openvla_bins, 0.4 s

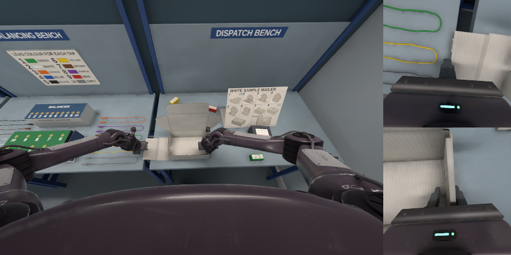R 104 121 834, 9 18 98, 99 -10 -7, 34. L -315 135 822, -3 30 95, 100 -5 5, 0. Base. Camera 792, 0 -53 -85

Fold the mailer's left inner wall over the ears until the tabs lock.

128 128 128 128 128 128 79 136 116 110 132 172 106 0 128 128 128
